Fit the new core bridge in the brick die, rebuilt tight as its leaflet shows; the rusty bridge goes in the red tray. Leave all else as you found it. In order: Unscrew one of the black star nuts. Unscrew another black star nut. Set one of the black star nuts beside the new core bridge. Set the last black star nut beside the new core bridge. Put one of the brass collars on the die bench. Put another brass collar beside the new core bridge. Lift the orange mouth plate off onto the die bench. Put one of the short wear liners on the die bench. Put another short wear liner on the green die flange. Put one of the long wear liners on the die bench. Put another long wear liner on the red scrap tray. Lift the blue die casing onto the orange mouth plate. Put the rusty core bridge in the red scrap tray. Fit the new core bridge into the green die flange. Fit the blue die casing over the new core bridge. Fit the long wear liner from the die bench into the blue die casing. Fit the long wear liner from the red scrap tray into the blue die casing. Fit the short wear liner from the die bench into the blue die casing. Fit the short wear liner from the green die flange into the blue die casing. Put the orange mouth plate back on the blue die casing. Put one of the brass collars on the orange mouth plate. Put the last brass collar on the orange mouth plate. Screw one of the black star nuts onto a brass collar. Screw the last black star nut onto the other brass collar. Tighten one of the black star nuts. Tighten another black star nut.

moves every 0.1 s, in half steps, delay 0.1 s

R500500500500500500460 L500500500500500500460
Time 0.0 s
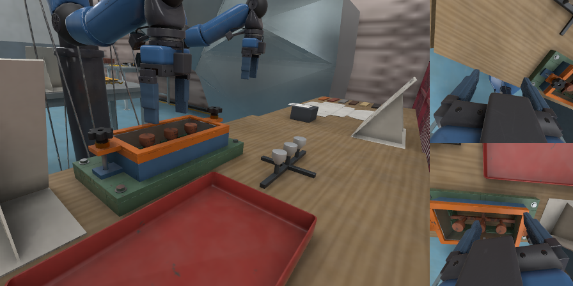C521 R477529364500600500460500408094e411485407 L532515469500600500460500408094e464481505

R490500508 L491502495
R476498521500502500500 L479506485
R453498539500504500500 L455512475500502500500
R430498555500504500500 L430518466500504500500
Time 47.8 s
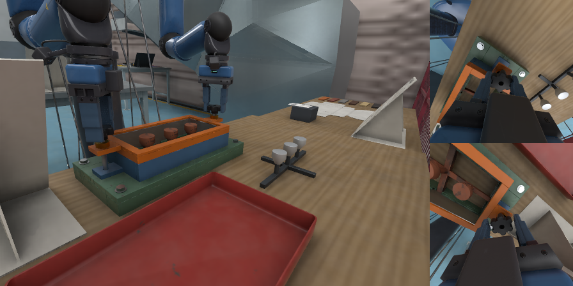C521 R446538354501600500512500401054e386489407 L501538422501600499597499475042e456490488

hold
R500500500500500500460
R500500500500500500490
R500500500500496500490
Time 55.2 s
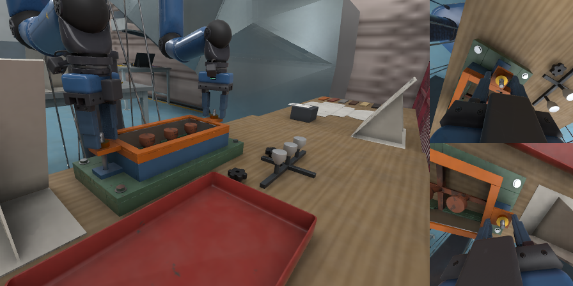C521 R445543355501600500484500401045e385489407 L501543422500600499595500467045e456490489

hold
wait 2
R500500500500500500460 L500502500500500500460
R500500500500500500460 L500502500500500500460
R502500499500500500460 L500500500500500500460
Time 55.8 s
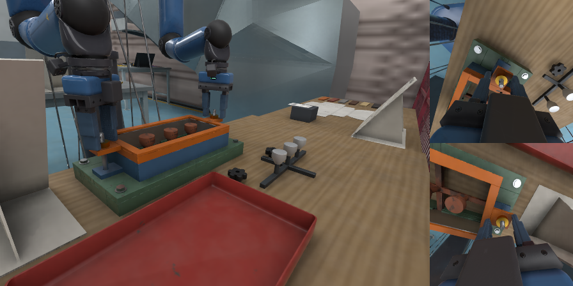C521 R445543355501600500484500401045e385489407 L501543422500600499595500467045e456490489

hold
L500500500500500500464
R500500503500500500464
R500500503
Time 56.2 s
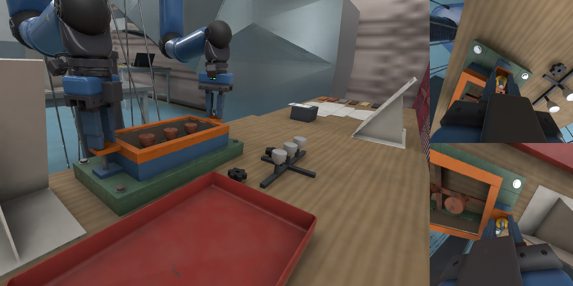C521 R446543354501600500484500401024e385489407 L501543422500600499595500467023e456490489

hold
R500496503 L498498501
R500482503 L498484501
R500464503 L501468502
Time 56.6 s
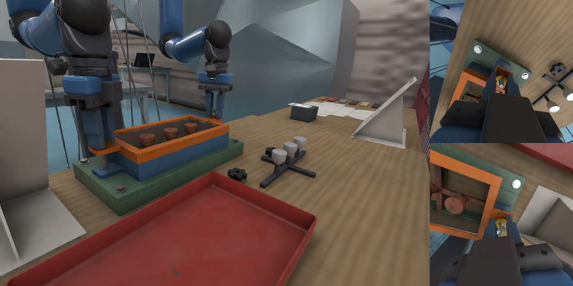C521 R446541354501600500484500401023e385489407 L501541422500600499595499467023e456490489

R501450504 L501456502
R507448507500504500500 L501452502
R529464516501512502500 L513462505500502500500
R553484524501520502500 L531480513500504500500
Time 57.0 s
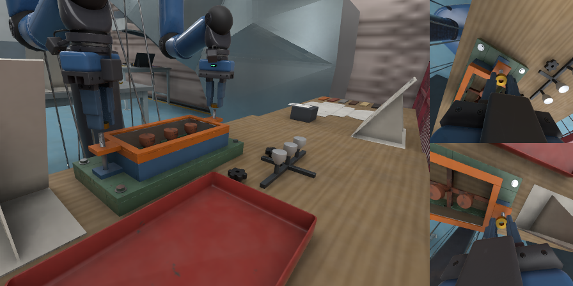C521 R448532356500600500480500402023e387489405 L502532423501600499594499467023e457490487

R576504532500530500500 L554510518503504500500
R590516537500536500500 L571534521503506500500
R596520540502538499500 L578548524500508500500
R598520541500538497500 L579554525499508498500
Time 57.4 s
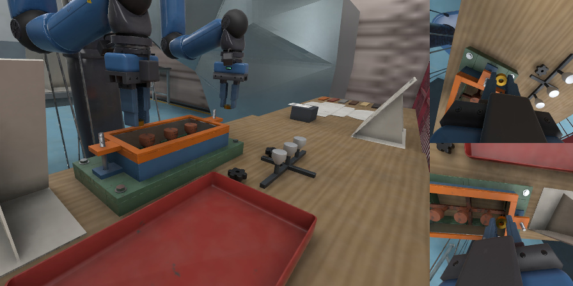C521 R467534364499600499456499410023e396490398 L516538428499600500593501462023e460490484

R596518543500538497500 L581554529500506497500
R594514544500538497500 L581552529500506497500
R594508544502538499500 L581550529499508498500
R595510541502538499500 L583548527499508498500
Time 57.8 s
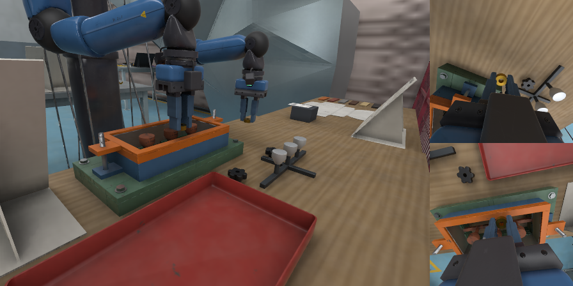C521 R487537374500600499432499427023e411489394 L533550434500600499591500458023e468489479

R594522539500538497500 L586544528500508497500
R590540537499536498500 L588542528502508499500
R576562532500530500500 L580540527500506500500
R566578527502526499500 L567536522499506498500
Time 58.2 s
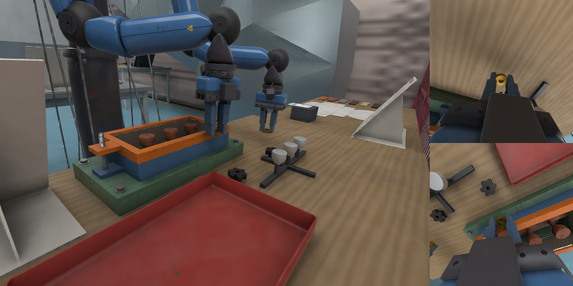C521 R506546383499600499415499447023e427484393 L552560440499600499588500453023e481486475

R562580525500524497500 L541534513500504497500
R559574525500524497500 L516532506
R545560519500518497500 L503526500
R530548511500512497500 L500518500
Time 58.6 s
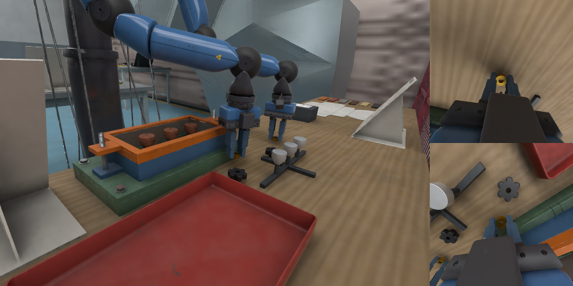C521 R518563388499600500408499462023e444477394 L558567442500600500587500451023e487484473

R513534505500506497500 L500510500
R503522500
R499512498
hold
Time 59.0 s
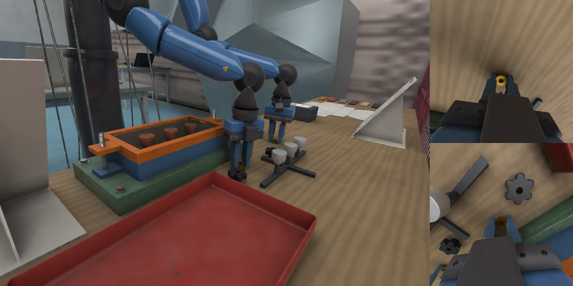C521 R520568389500600500407500464023e449473394 L558568442501600500587499451023e488484473

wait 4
L500502500
hold
hold
R500500500500500500522 L500502500500500500522
hold
hold
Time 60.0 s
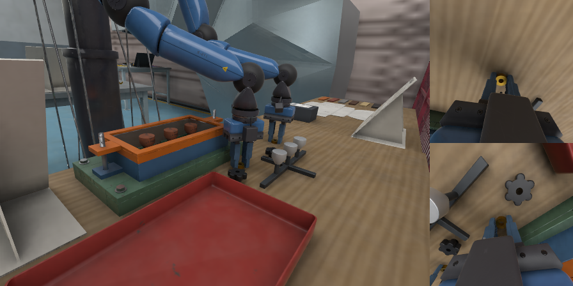C521 R520568389500600500407500464023e449473394 L558568442500600500587499451024e488484473

hold
R500500500
hold
R498492501
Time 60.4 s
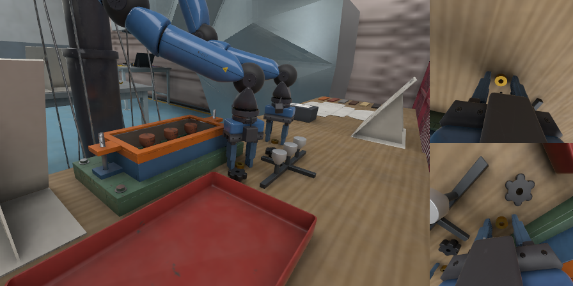C521 R520568389500600500407500464045e449473394 L558569442500600500587499451045e488484473

R498476501
R494458499500502500511
R484434492500508500500
R472416488500512500500 L499494498
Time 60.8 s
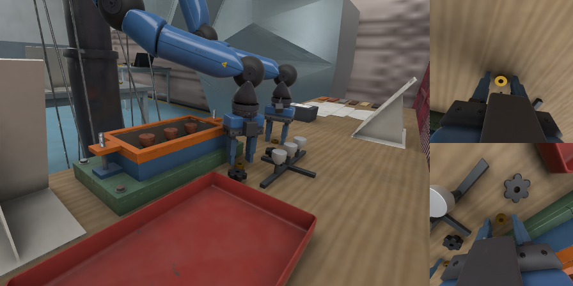C521 R519561389500600500406500465045e442478394 L558569442500600500587499451045e488484473

R465408485500514500500 L496478498
R457412481500516503500 L485464496500502500511
R447430476500522503500 L459458487500504500500
R434454473500528500500 L435454477500506500500
